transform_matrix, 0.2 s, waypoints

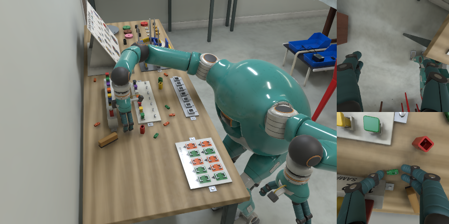R 569 -164 822, 1 0 -100, 10 100 0, 36, tips 0 -27 145, 12 25 147, -12 25 147. L 375 494 915, -1 0 -100, 0 -100 0, 126, tips 0 75 145, 12 -74 147, -12 -74 147. Base. Camera 883 767 1640, -38 -69 -61, -87 49 0
right matrix: -0.995 0.098 0.011 0.569 0.098 0.995 -0.001 -0.164 -0.011 0.000 -1.000 0.822; gripper: 0.036; thumb: 0.000 -0.027 0.145; index: 0.012 0.025 0.147; middle: -0.012 0.025 0.147
left matrix: 1.000 0.003 -0.007 0.375 0.003 -1.000 0.003 0.494 -0.007 -0.004 -1.000 0.915; gripper: 0.126; thumb: 0.000 0.075 0.145; index: 0.012 -0.074 0.147; middle: -0.012 -0.074 0.147
base: 0.000 0.000 0.000

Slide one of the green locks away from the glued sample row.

right matrix: -0.995 0.097 0.012 0.570 0.097 0.995 0.000 -0.164 -0.012 0.001 -1.000 0.820; thumb: 0.000 -0.027 0.146; index: 0.012 0.026 0.147; middle: -0.012 0.026 0.147
left matrix: 1.000 0.001 0.001 0.375 0.001 -1.000 -0.001 0.495 0.001 0.001 -1.000 0.914
base: -0.001 0.000 0.000
